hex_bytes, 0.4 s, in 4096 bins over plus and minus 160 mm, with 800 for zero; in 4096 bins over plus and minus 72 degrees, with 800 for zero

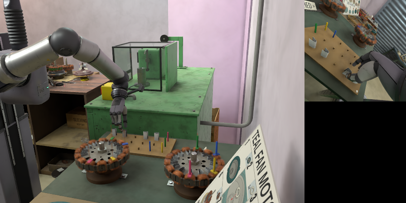R -125 405 942, 16 99 -5, -28 0 -96, 15, tips 12 20 105, 13 58 105, 6 37 62, -8 34 55. Base. Camera 449, -1 31 95, 100 3 0

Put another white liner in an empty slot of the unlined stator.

7E77F68957FC80D80CE9180184B7F38027C37F8800800800800800800800800800
